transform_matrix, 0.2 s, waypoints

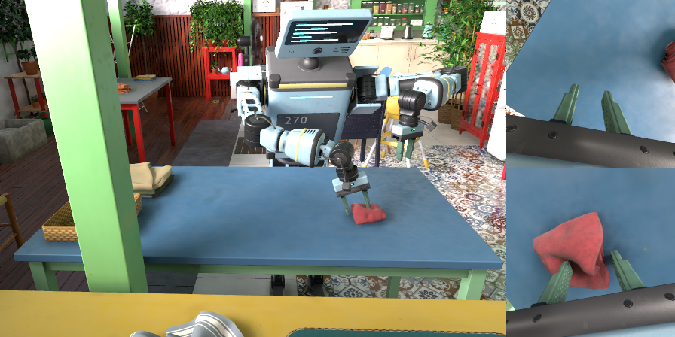R 547 105 29, 3 32 -95, -8 -94 -32, 58. L 387 312 154, 0 1 -100, 42 -91 -1, 35. Base. Camera 1696 -282 663, -92 3 -38, 3 100 -2
right matrix: 0.996 -0.083 0.030 0.547 -0.089 -0.943 0.320 0.105 0.002 -0.322 -0.947 0.029; gripper: 0.058
left matrix: 0.908 0.420 0.000 0.387 0.420 -0.908 0.006 0.312 0.002 -0.005 -1.000 0.154; gripper: 0.035
base: 0.000 0.000 0.000

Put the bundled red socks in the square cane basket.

right matrix: 0.996 -0.083 0.030 0.548 -0.089 -0.943 0.320 0.107 0.002 -0.321 -0.947 0.024
left matrix: 0.908 0.420 0.000 0.388 0.420 -0.908 0.006 0.312 0.002 -0.005 -1.000 0.154
